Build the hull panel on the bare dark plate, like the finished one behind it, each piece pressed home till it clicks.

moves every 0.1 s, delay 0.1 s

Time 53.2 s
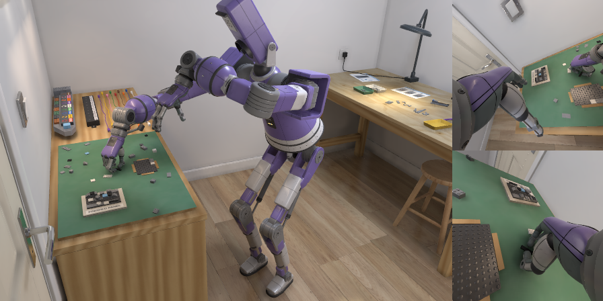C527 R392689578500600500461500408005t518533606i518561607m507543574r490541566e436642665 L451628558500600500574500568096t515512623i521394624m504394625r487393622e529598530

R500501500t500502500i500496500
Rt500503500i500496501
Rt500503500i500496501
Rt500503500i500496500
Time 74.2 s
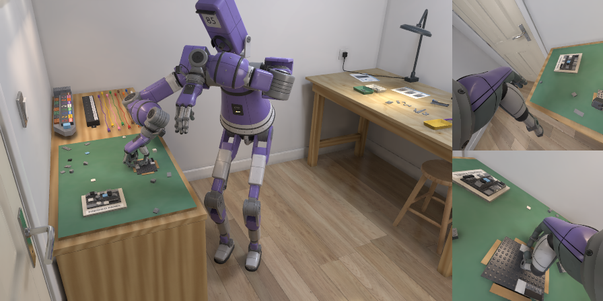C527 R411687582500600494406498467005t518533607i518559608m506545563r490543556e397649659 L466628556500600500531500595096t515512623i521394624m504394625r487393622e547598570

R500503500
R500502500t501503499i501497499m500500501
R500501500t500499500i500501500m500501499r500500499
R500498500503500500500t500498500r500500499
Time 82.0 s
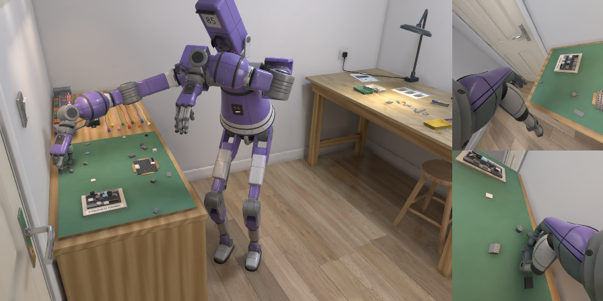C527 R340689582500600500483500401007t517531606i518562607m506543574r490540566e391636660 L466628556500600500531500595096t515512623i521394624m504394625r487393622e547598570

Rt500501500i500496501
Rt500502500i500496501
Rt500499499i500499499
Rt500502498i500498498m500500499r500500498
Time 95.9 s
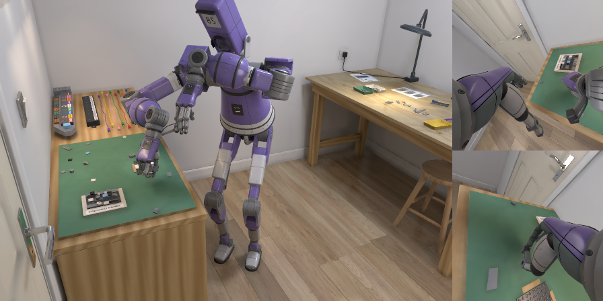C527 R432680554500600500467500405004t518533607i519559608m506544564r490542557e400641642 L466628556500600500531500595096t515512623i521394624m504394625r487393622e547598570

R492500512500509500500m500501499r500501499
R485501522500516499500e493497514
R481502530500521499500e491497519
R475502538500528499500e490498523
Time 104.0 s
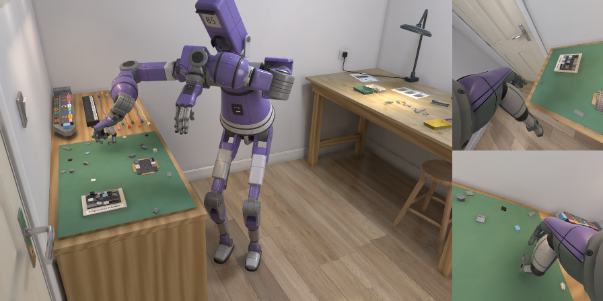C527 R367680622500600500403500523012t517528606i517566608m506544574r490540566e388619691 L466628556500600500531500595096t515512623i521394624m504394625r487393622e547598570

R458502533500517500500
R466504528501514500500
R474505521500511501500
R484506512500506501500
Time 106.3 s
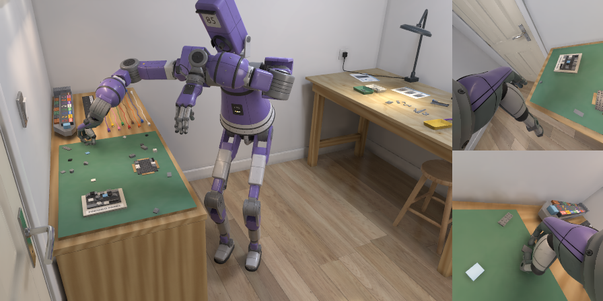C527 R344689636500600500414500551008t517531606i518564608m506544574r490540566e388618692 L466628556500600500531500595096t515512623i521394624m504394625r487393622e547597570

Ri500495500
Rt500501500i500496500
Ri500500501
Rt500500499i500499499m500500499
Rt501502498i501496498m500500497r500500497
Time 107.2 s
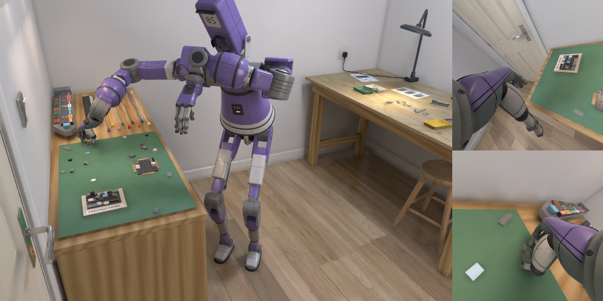C527 R344689636500600500414500551004t518533606i518560607m506544571r490540563e388618692 L466628556500600500531500595096t515512623i521394624m504394625r487393622e547598570

R500497500m500500497r500500497
R500492500
R500485500m500500497r500501497
R500481500
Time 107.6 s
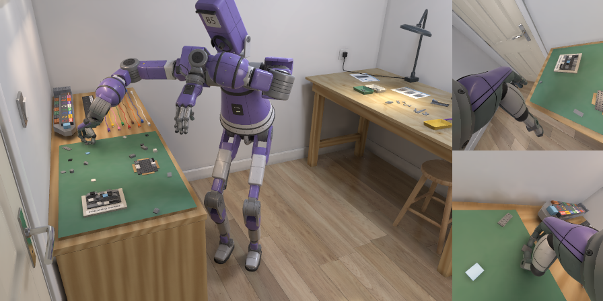C527 R344687636500600500414500551004t518533606i518560607m506544567r490541559e388618692 L466628556500600500531500595096t515512623i521394624m504394625r487393622e547598570

R499486500m500500497r500501498
hold
R500500500m500501498r500501499
hold
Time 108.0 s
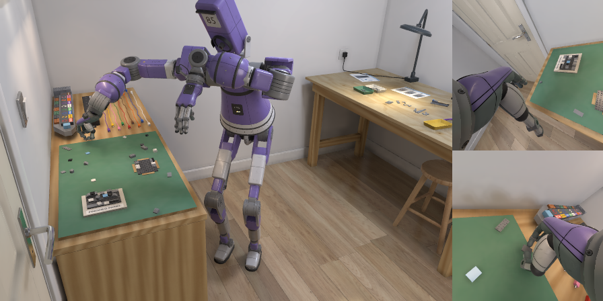C527 R344682636500600500414500551004t518533606i518560607m506544564r490542557e389616693 L466628556500600500531500595096t515512623i521394624m504394625r487393622e547597570

R501500500
R505500496500498500500
R512500492500495500500
R522500484500491500500
R531500478499487500500
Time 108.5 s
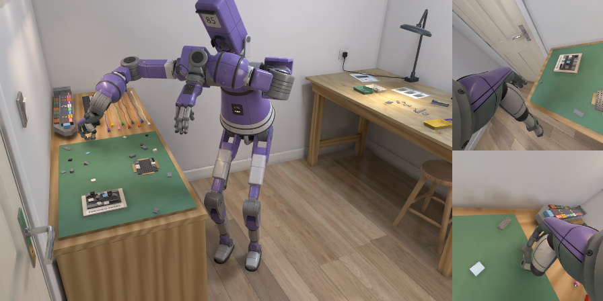C527 R346682635500600500412500548005t518533606i518560607m506545563r490543556e389616693 L466628556500600500531500595096t515512623i521394624m504394625r487393622e547597570

R540501472499483500500
R547501469499481500500
R549501467499480500500
R550501465499480499500e498515483
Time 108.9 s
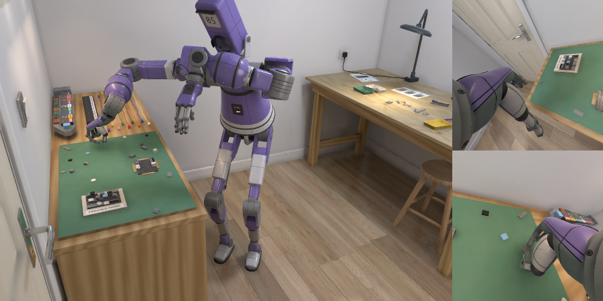C527 R361682624500600499404500528005t518533606i518560607m506545563r490543556e388618692 L466628556500600500531500595096t515512623i521394624m504394625r487393622e547597570

R548500466500480499500e498516481
R549500465499479499500e499518478
R549501466499480499500e500521476
R548501467499481499500e502522472
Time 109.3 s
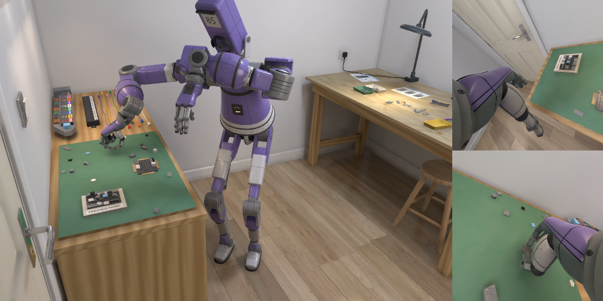C527 R382682610501600498400501499005t518533606i518560607m506545563r490543556e388625684 L466628556500600500531500595096t515512623i521394624m504394625r487393622e547598570

R545502469499482499500e503521472
R541504472499483499500
R531505478500487500500
R522506485500491500500
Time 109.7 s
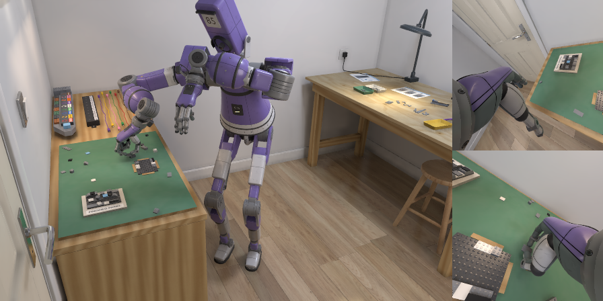C527 R401683598502600498404502473005t518533606i518560607m506545563r490543556e389634673 L466628556500600500531500595096t515512623i521394624m504394625r487393622e547598570

R512507491500495500500
R505505496499498499500
R501503499
hold
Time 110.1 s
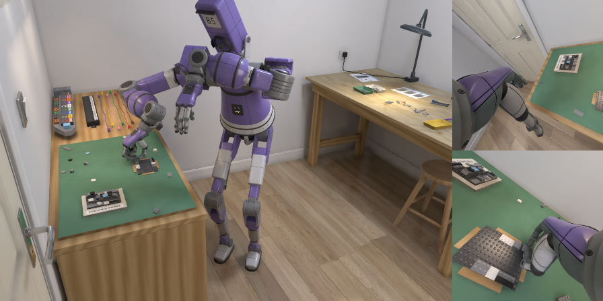C527 R408686593503600498407502464005t518533606i518560607m506545563r490543556e391638668 L466628556500600500531500595096t515512623i521394624m504394625r487393622e547598570

R499501501500500500500
hold
R500500500
hold
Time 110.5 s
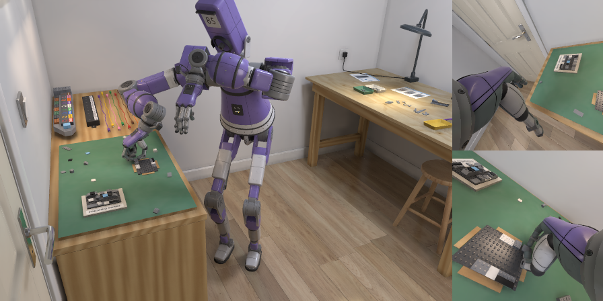C527 R407686593503600497407502464005t518533606i518560607m506545563r490543556e390637669 L466628556500600500531500595096t515512623i521394624m504394625r487393622e547598570

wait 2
R501502499501500500500
R502504498
R502504497501501499500
R501503498
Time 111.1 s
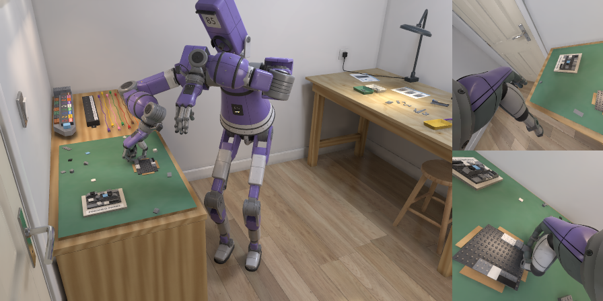C527 R408687593503600498407502464005t518533606i518560607m506545563r490543556e391638668 L466628556500600500531500595096t515512623i521394624m504394625r487393622e547598570

R500501499500500500500
R499501500
hold
R498500499
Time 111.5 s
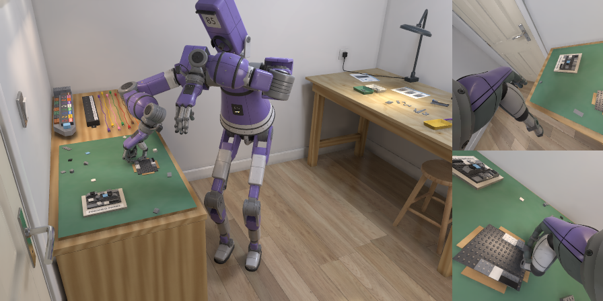C527 R408687592503600499407503465005t518533606i518560607m506545563r490543556e391639667 L466628556500600500531500595096t515512623i521394624m504394625r487393622e547598570

hold
R498500499
hold
hold
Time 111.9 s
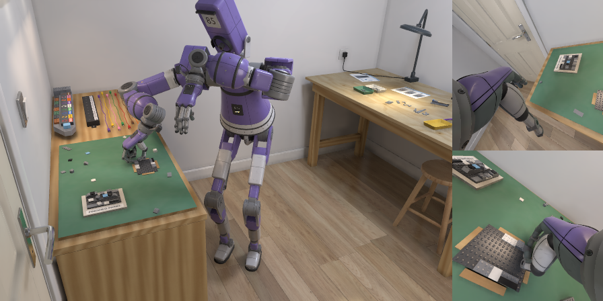C527 R407687592504600499407503465005t518533606i518559607m506545563r490543556e391639667 L466628556500600500531500595096t515512623i521394624m504394625r487393622e547598570

hold
hold
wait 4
R499500500
hold
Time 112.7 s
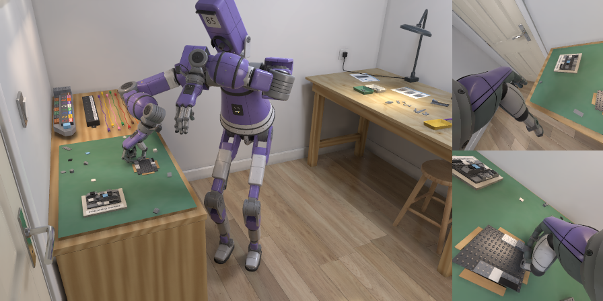C527 R407687592503600499407503465005t518533606i518559607m506545563r490543556e391639667 L466628556500600500531500595096t515512623i521394624m504394625r487393622e547598570

hold
hold
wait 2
R500502500t500509495i501492496m500500501
R501502501
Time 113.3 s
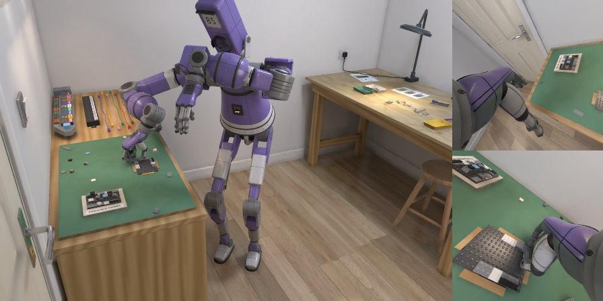C527 R407687592503600499407503465005t518533607i519559607m506545563r490543556e391639667 L466628556500600500531500595096t515512623i521394624m504394625r487393622e547598570

Rt500503499i500497499m500500501
R501500501t500499500i500501500m500500499
R502498500501500502500t500498500m500500499
R502496500502500503500i500502500
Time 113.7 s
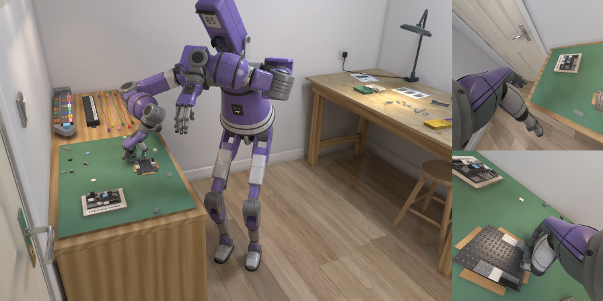C527 R407687592503600499406503465005t518533607i518559607m506545564r490543556e391639667 L466628556500600500531500595096t515512623i521394624m504394625r487393622e547598570

R501497499501500503500t500499500i500502500m500499503r500499503
Rm500499505r500499505
R500500500m500500506r500499505
Rt500503500i500498500m500500508r500499507
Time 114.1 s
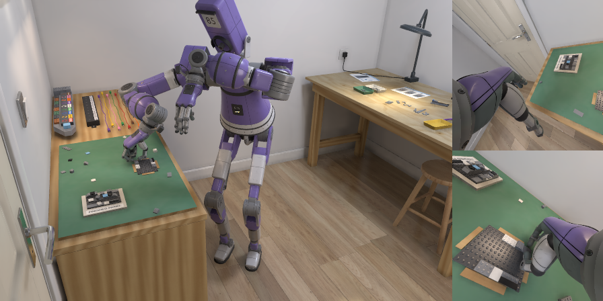C527 R408686592500600500406500465007t518531606i518562607m506544566r490542559e391639666 L466628556500600500531500595096t515512623i521394624m504394625r487393622e547598570

Rt500505500i500496501
Ri500496501
Rt500503500i501495500
Rt500502500i501494500
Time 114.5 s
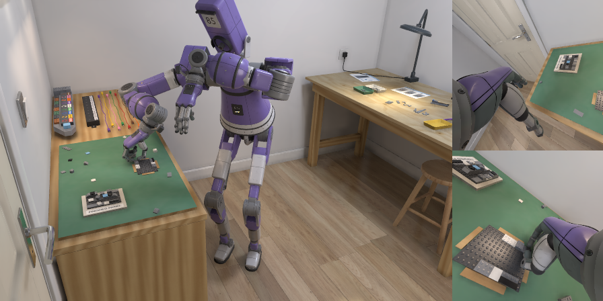C527 R408686592500600500406500465002t518535607i518559608m506544574r490541566e391639666 L466628556500600500531500595096t515512623i521394624m504394625r487393622e547598570

Ri501495500
Rt500502500i500496500
Rt500503500
Rt500504500i500498499
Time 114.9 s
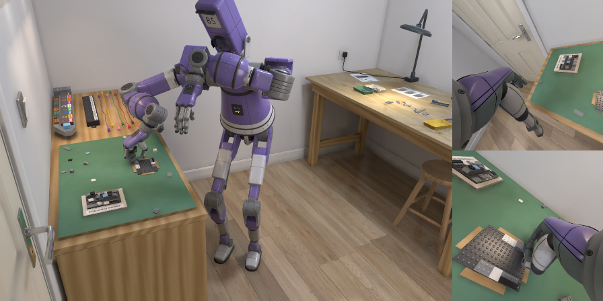C527 R408686592500600500406500465000t518537607i519553608m506544574r490541566e391639666 L466628556500600500531500595096t515512623i521394624m504394625r487393622e547598570

R501501502t500505499
R502503503t500501499i500497499
R502508502t500502498i500497498m500500498r500500498
R502514501i501497498m500500497r500500497
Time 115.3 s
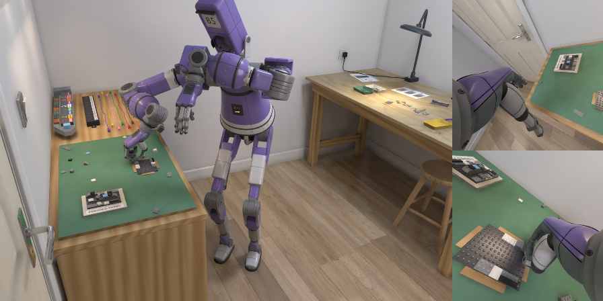C527 R408687593500600500406499465000t517540607i519552608m506544574r490541566e391639666 L466628556500600500531500595096t515512623i521394624m504394625r487393622e547598570

R503519502t501504498i501495498m500500497
R503522502t502510496i502491496m500500497r500500497
R503522502t502515492i502486493m500500497r500500497
Rt502514493m500500497
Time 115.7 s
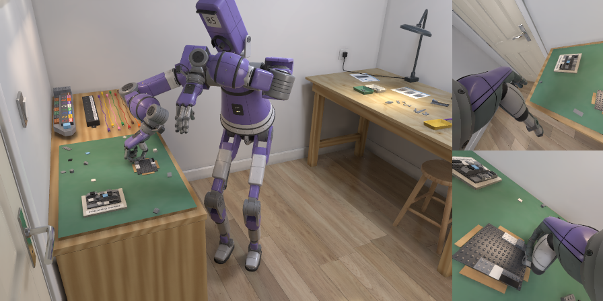C527 R408688593498600497406498466000t517540604i520551605m507544570r490541563e392640667 L466628556500600500531500595096t515512623i521394624m504394625r487393622e547598570

R503522502504499498500t502514494m500500497r500500497
Rm500500497
R504519501i502487494
R504507501t501509497i501492498m500500501r500500501
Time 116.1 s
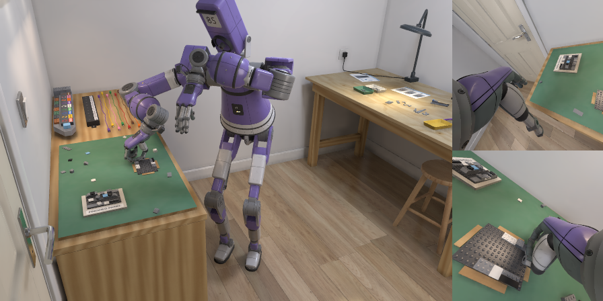C527 R408688593498600497406497466000t518540603i520551604m507544566r490541559e392640667 L466628556500600500531500595096t515512623i521394624m504394625r487393622e547598570

R503495501t500501501i499501502m500500505r500500505e499495496
R503491501t500489502i498513502m500500504r500499506
R501488501t500488503i498515502m500498505r500500506
R500486501t500489502m500499504
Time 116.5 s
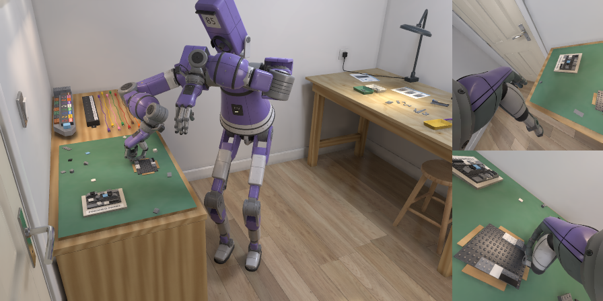C527 R409686593500600500406500465000t518539605i519555607m507544569r490540563e391639666 L466628556500600500531500595096t515512623i521394624m504394625r487393622e547598570

R499482500t500495500m499500504
R500480499
R500480499m500501501
R500485500
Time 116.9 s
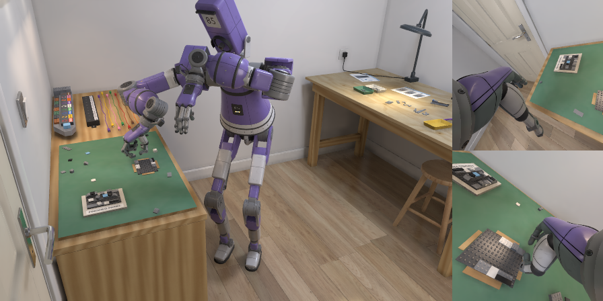C527 R409679593500600500406500465012t517528606i517566608m506543574r490540566e391637665 L466628556500600500531500595096t515512623i521394624m504394625r487393622e547598570

R500491500
R500496500
hold
hold
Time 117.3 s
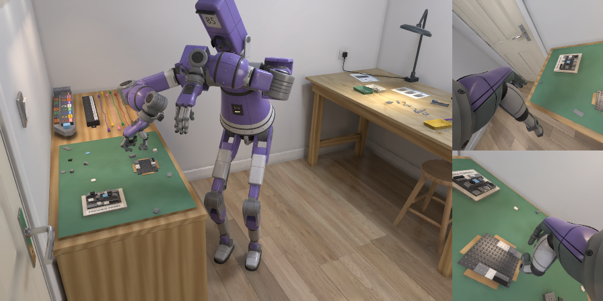C527 R409675593500600500406500465012t518528606i517566608m506543574r490540566e390636665 L466628556500600500531500595096t515512623i521394624m504394625r487393622e547598570

hold
B499502500
B498508500
B496516500
B494524500
